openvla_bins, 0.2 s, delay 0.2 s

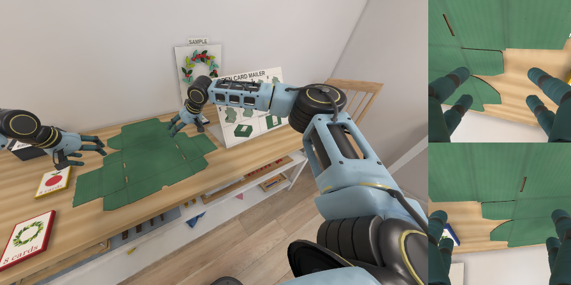R -124 -64 618, -38 44 81, -81 26 -52, 112, tips 19 -66 131, 19 66 131, -19 66 131, -19 -66 131. L -452 43 521, 1 38 92, -88 44 -17, 63, tips 19 39 131, 19 -41 132, -19 -41 132, -19 41 131. Base. Camera 1236, 0 -77 -64

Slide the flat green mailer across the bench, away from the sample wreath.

126 127 131 130 127 129 255 128 128 128 128 128 128 128 128 128 128 128 128 128 128 128 128 128 128 108 128 126 127 128 127 128 128 127 128 128 129 128 128 128 128
